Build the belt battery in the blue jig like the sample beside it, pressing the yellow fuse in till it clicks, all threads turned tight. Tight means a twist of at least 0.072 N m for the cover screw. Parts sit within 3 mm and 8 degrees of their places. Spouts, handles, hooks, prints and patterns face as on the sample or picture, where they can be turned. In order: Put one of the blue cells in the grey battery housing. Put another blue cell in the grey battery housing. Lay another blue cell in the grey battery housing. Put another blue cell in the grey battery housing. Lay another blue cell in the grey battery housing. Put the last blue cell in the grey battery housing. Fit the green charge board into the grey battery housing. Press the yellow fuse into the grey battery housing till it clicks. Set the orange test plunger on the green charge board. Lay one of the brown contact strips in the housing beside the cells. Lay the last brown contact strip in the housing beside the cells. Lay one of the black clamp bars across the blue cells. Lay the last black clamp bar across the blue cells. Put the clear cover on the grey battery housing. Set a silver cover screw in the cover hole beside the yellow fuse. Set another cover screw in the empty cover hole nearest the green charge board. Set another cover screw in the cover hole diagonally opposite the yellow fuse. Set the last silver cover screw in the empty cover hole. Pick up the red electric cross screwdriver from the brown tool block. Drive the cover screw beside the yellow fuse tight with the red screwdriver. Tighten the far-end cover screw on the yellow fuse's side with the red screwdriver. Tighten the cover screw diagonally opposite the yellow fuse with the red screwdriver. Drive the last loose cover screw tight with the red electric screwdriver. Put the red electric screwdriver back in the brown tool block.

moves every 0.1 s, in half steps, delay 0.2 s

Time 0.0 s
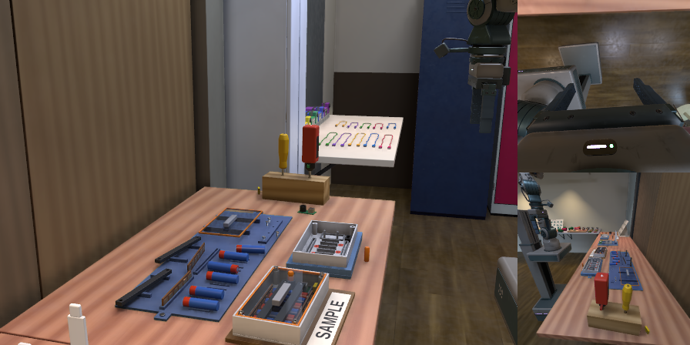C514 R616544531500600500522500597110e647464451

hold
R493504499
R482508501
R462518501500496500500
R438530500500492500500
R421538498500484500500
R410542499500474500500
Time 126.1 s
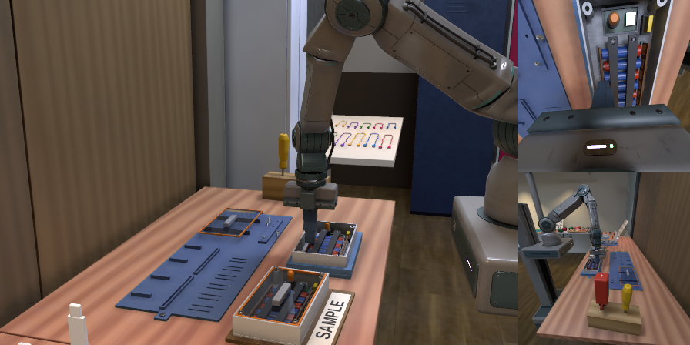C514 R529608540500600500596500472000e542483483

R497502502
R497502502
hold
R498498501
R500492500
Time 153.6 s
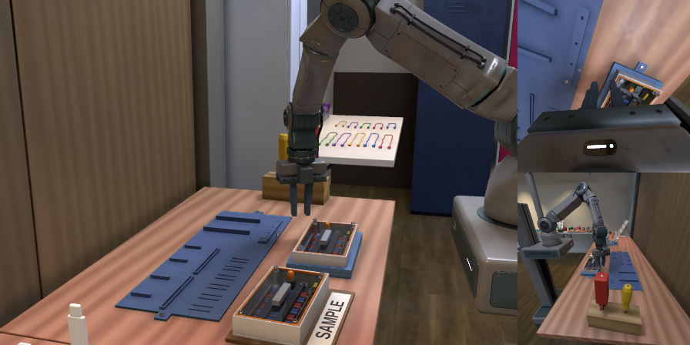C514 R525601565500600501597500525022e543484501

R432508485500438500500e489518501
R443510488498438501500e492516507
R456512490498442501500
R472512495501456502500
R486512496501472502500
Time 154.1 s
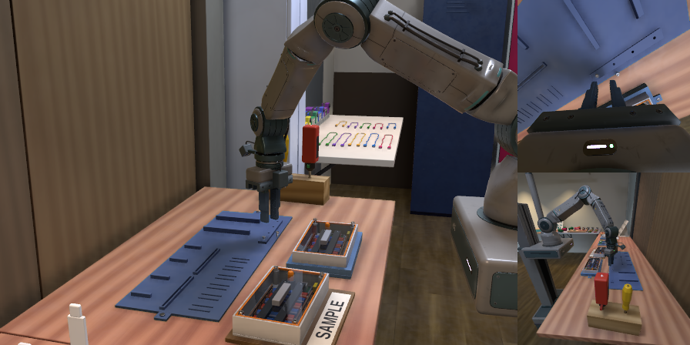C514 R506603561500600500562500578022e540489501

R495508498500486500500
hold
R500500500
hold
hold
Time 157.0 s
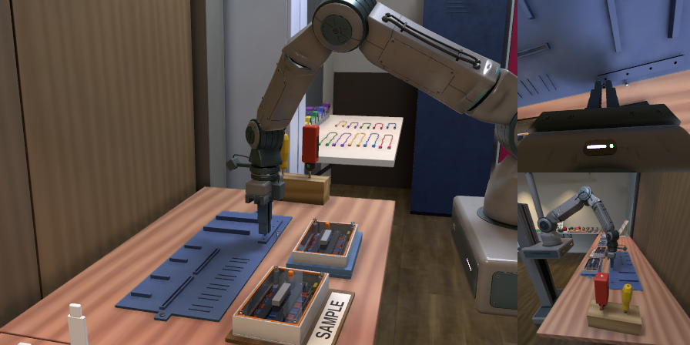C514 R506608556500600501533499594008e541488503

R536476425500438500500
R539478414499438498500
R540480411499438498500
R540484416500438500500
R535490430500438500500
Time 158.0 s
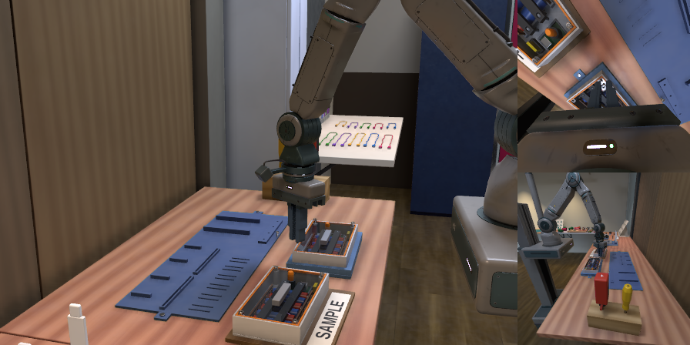C514 R521601522500600500432500574008e557467495

hold
hold
R500504500
R500508500
R498510501e492508498
R498512501e491508500
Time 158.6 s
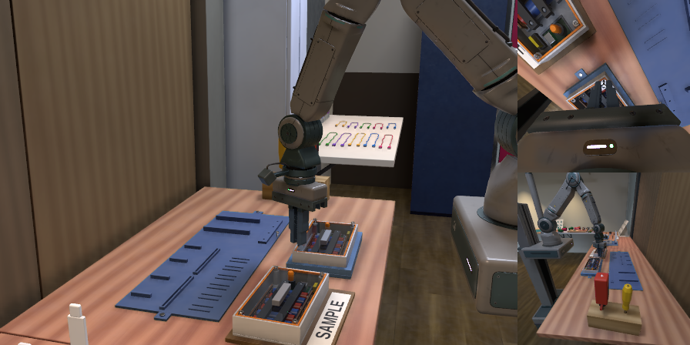C514 R522602522500600500431500572008e557467495

R500512500e493508504
R500512500e493506504
R500508500e495504503
Re498500501
hold
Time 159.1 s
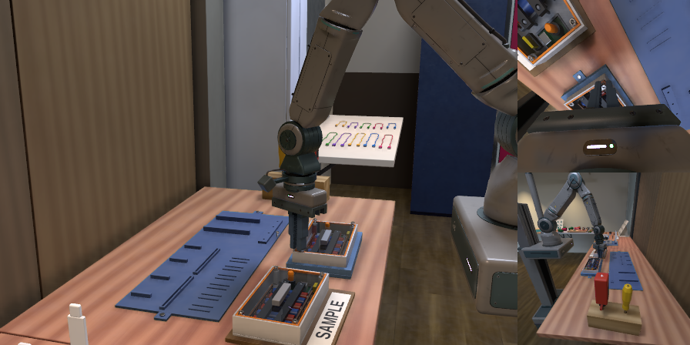C514 R521605522500600500431500572008e554469495

hold
hold
hold
R500502500501500502510
R500502500501500502507
hold
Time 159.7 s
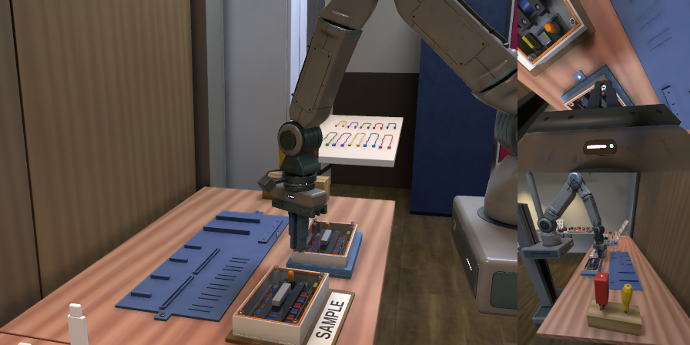C514 R521605522500600500431500572008e554469495

R500500500
hold
hold
R499488507
R496478518
R491480546
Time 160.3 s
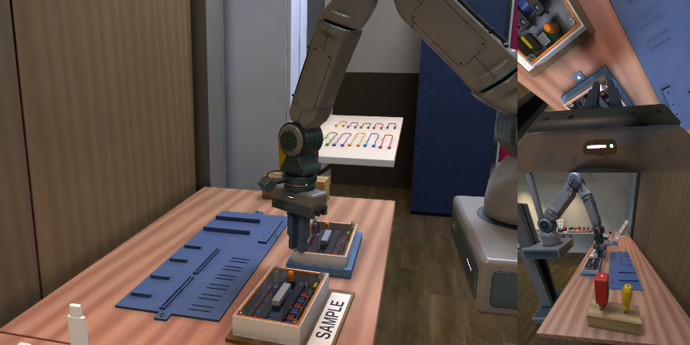C514 R521605523499600501431499572015e555469495

R484486575
R482492595
R479498603499500498507e487528551
R479502606e484534554
R479508606e485536556
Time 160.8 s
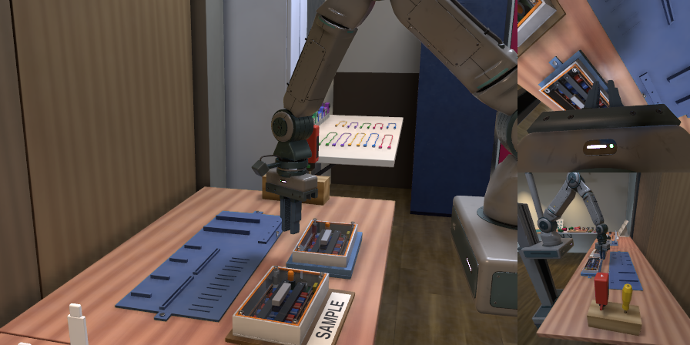C514 R517601543500600500431500572021e554472505

R480510600e485540556
R482512588e489538550
R487514560e491532537
R493516533e494522522
R498510513501500502500e496510509
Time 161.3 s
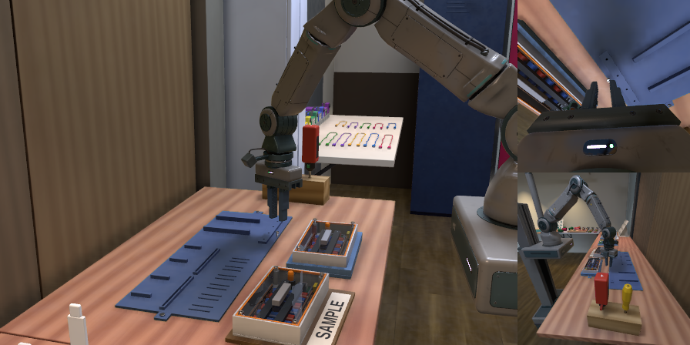C514 R513603566500600500431500572022e551480517

hold
hold
hold
R503506496
R503514494
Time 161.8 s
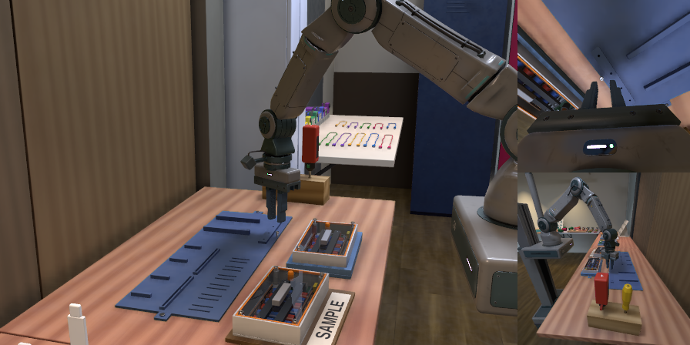C514 R513605569500600500431499572022e550483520

R503518494
R501520497
R499520498
R500520500
R500518500
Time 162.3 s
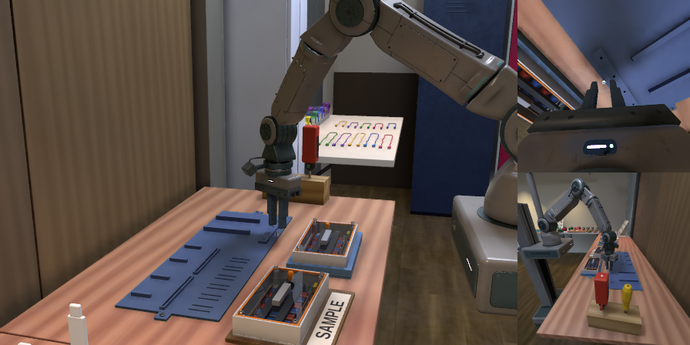C514 R513609568500600500431499572022e549485521

R500516500
hold
hold
R500500500500500500478
hold
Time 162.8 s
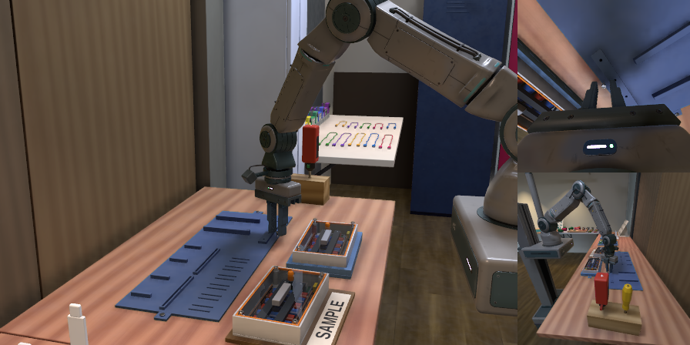C514 R513613568500600501431499572022e548487522

hold
hold
hold
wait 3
R500488500
R502472499
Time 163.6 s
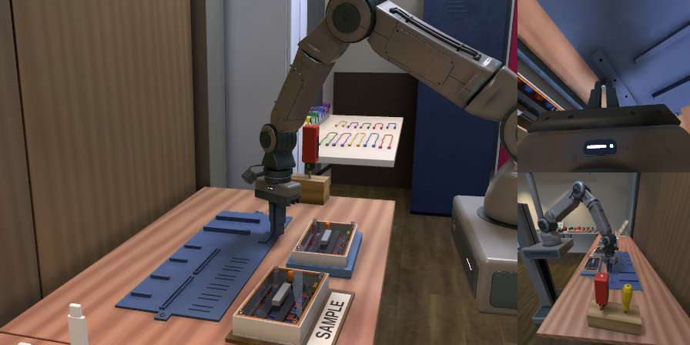C514 R513613568500600501431499572008e548487522

R506448490500494500500
R512434477500488500500
R530444451500480500500
R545464425499474498500
R552480412499474498500e534448454
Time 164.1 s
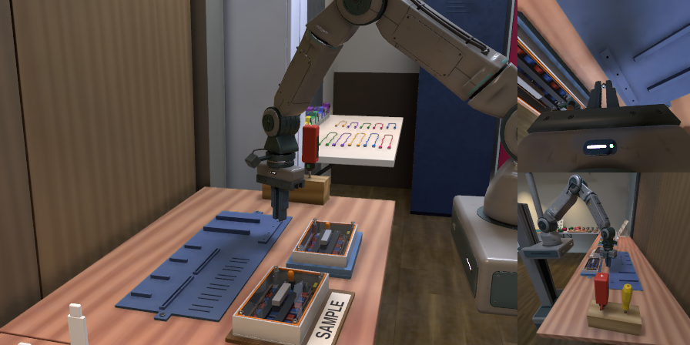C514 R516601562499600501425499566008e555476517

R554490408500478500500e530454456
R554498408500478500500
R554500408499478498500
R554502408499480498500
R552502409500480500500
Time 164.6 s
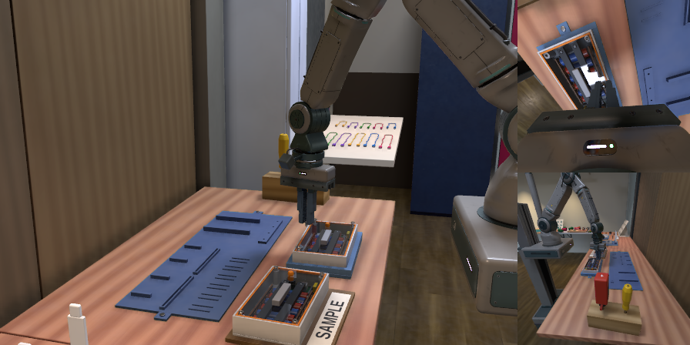C514 R529598540499600501413499549008e562465508

R548506418500480500500
R544510430499478498500
R528514452499482498500
R515514473500490500500
R508510489498496501500
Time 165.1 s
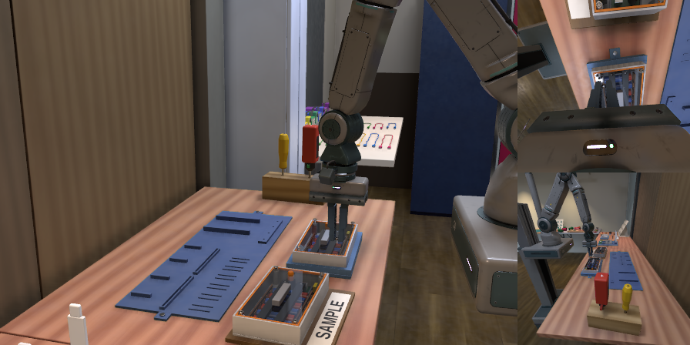C514 R542600517500600501405500530008e567459500

hold
R500500500
hold
hold
hold
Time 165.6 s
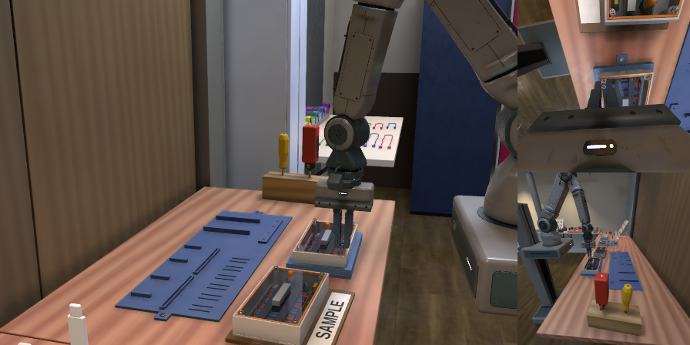C514 R543602515499600500404500528008e567459501

R500504500
R500508500
R499512503
R499512503
R500512500
R501512497
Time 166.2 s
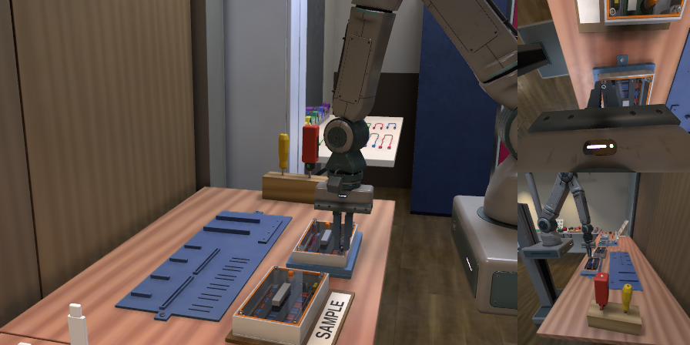C514 R543604516499600500404500528008e565461502

R500508500
hold
hold
R498502501
R497502499
R496502500
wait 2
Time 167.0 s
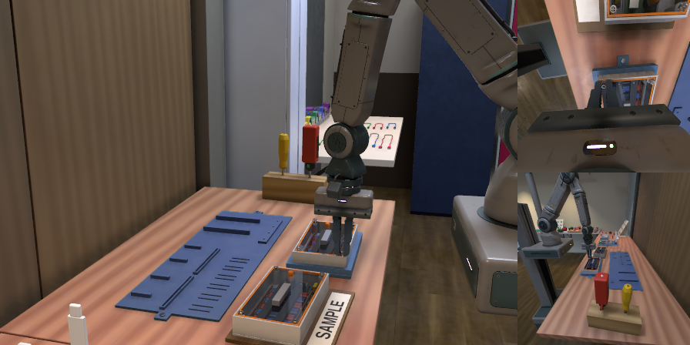C514 R543606515500600500404500529008e564462503

R496502500500500500510
R496502500501500502507
hold
R500500500
hold
hold
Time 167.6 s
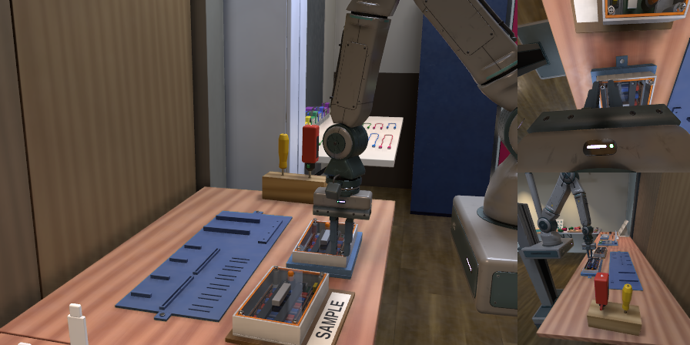C514 R543606516499600500404499529015e564462503

R500488504
R501476513500504500500
R502464536500512500500
R503458560499520498500e532480500
R506458581499526498500
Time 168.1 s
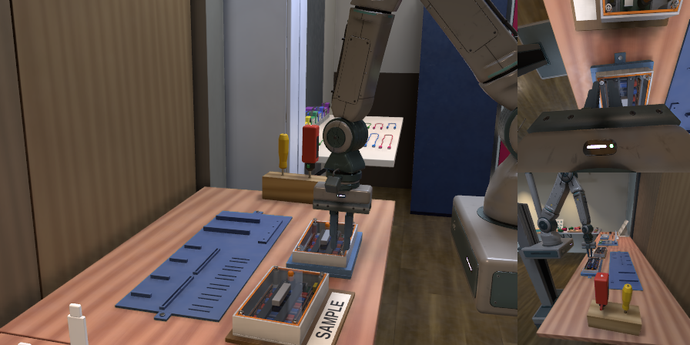C514 R543601519499600500405499532015e568459502

R506458593500528500500
R507460599502532499500
R505464600502534499500
R504464598500538500500
R507464599500540500510
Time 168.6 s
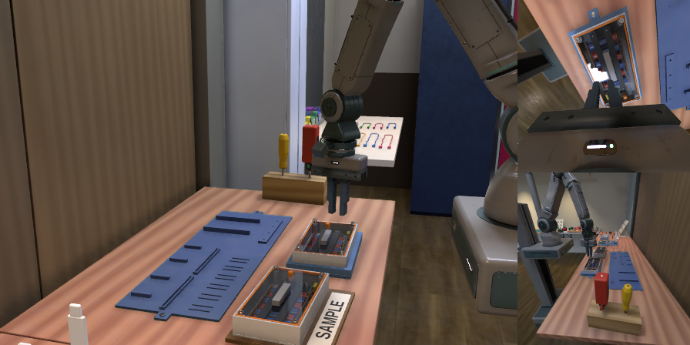C514 R545591541500600500416500555015e574457506

R507464599500540500500e496508521
R504464598500540500509
R504466598502540499500
R507466599502540499509
R507464599500540500500
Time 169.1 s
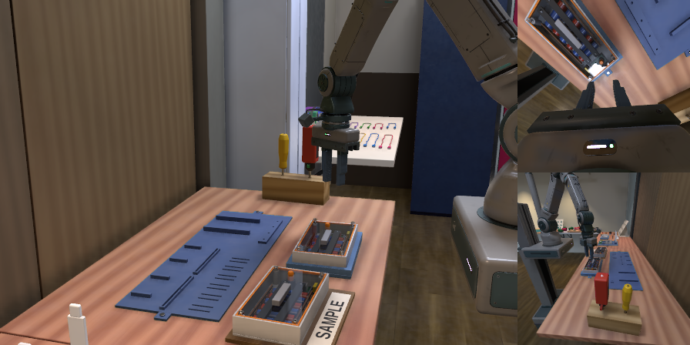C514 R546580568500600500442500582034e574458513

R505464600500542500510
R505464600500542500500
R507464599500540500509
R507464599500540500500
R507464599503540501500e485542547
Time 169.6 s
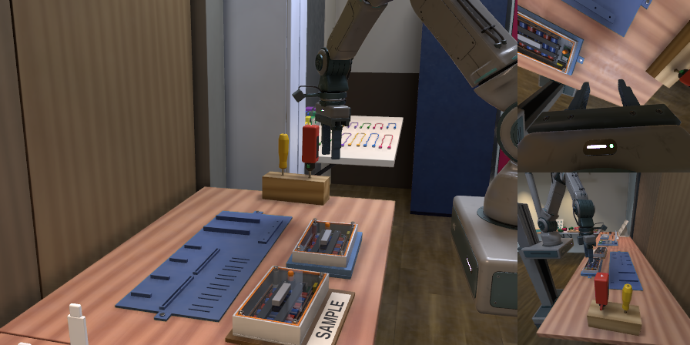C514 R548569598500600500482500598062e571466526

R505466600503538501500
R507464599500536500500
R508464601500532500500
R506466602501530502500
R504472594501528502500
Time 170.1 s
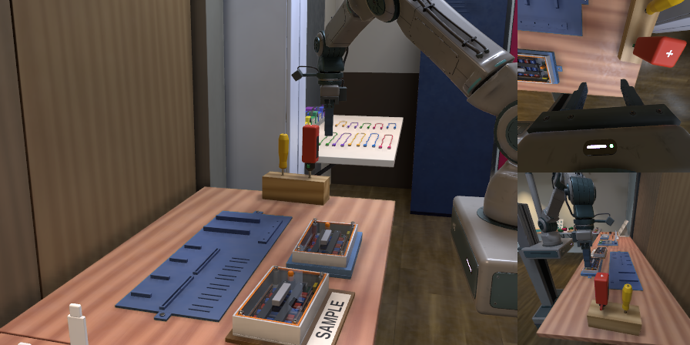C514 R550560623501600500514500599062e569477538

R505478584503524501500
R503490560503518501500
R502500533500510500500
R499502514500504500500
hold
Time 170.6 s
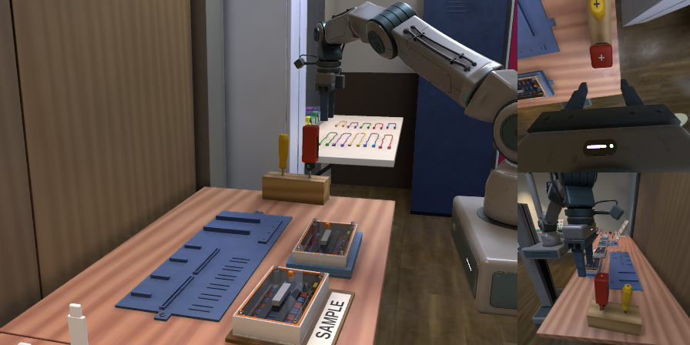C514 R552555644501600500535499594062e575495557

hold
hold
hold
B501500500
B509500500
B522500500
